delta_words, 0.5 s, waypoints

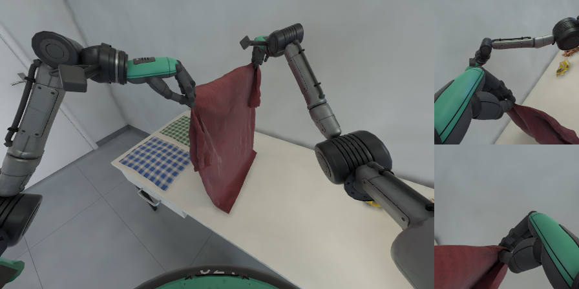R 154 162 663, -3 83 55, -6 -56 83, 0, tips 15 34 124, 21 47 124, 3 47 126, -12 47 122, -28 49 109. L -70 168 332, 47 86 19, -80 51 -32, 0, tips 14 -47 123, 23 -51 125, 4 -51 126, -12 -47 122, -27 -49 109. Base. Head 0 43. Camera 1518, 0 68 73, 100 0 0

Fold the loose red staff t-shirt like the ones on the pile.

R left 6 up 103 away 2 tipaway 13 cw 4t505533484i498482491m502491495r500500500l500501500 L right 10 up 103 near 9 tipaway 6 ccw 9 tipright 11t505470482i497517491m501511494r500500500l500500500 B500500500
